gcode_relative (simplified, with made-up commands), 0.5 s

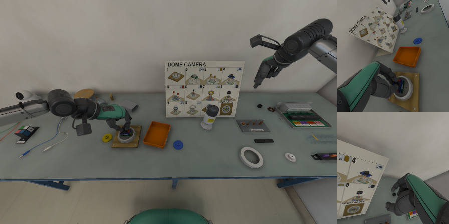R 632 -387 903, 1 0 -100, 87 -49 1, 20, tips 14 23 125, 15 70 126, 6 44 74, -10 41 66, -21 39 59. L 474 192 781, 0 1 -100, -63 78 1, 5, tips 16 -38 124, 24 -57 125, 6 -60 126, -10 -40 62, -21 -39 56. Base. Head 0 32. Camera 202 0 1178, 68 0 -74, 0 -100 0

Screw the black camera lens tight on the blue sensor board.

T1 G91 G1 X0.0 Y0.0 Z0.0 A0.0 B0.0 C0.0 S19.2
T2 G91 G1 X1.5 Y0.3 Z-0.9 A0.3 B0.1 C-52.4 S0.0
T2 M100 (ring) 0.1 -0.4 -2.7
T2 M100 (little) -0.9 -1.3 -3.3
